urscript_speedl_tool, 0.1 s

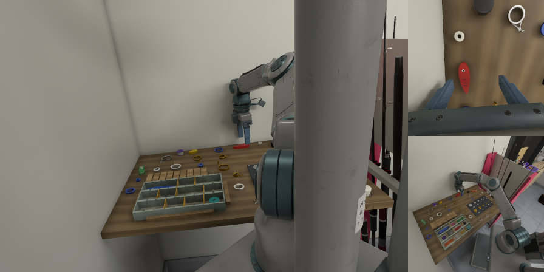R 121 430 1055, 0 100 -1, 18 -1 -98, 81. Base. Camera 485, -4 35 93, 99 12 0

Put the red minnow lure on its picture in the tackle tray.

speedl(in_tool([0.000, -0.021, 0.063, -0.02, -0.01, 0.01]), a=5)
rq_move(77)
set_base([0.000, 0.000, 0.00])
